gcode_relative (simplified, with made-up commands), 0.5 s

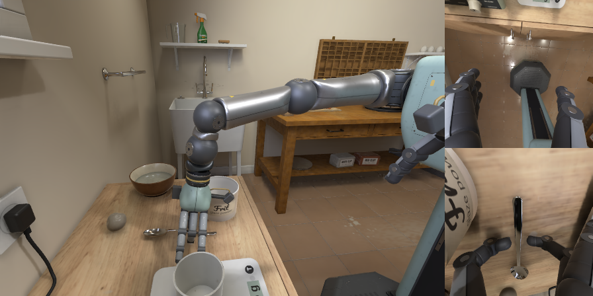R 736 -68 3, 16 13 -98, 2 99 13, 23, tips 0 -21 128, 23 105 127, 0 20 131, -23 102 129. L 392 181 250, 0 0 -100, 0 -100 0, 126, tips 0 76 145, 23 -74 147, 0 -74 147, -23 -74 147. Camera 717 367 413, -13 -92 -36, -99 14 1

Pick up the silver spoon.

T1 G91 G1 X0.0 Y0.5 Z-0.2 A0.0 B0.0 C0.0 S15.1
T1 M100 (thumb) 0.0 3.9 -0.6
T1 M100 (middle) 0.0 -5.5 0.6
T2 G91 G1 X0.2 Y0.5 Z-0.2
